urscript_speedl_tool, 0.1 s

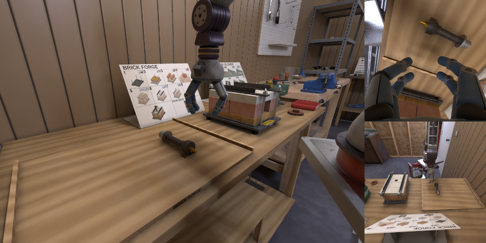R 71 143 516, -2 100 3, -91 -3 41, 51, tips 18 -33 147, 18 33 147, -18 33 147, -18 -33 146. Base. Camera 1096, 0 34 94, 100 1 0

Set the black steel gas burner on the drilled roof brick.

speedl(in_tool([0.085, 0.108, 0.057, -0.06, -0.01, -1.72]), a=5)
rq_move(153)
set_thumb([0.000, 0.000, 0.000])
set_index([0.000, 0.000, 0.000])
set_middle([0.000, 0.000, 0.000])
set_ring([0.000, 0.000, 0.000])
set_base([0.000, 0.000, 0.00])
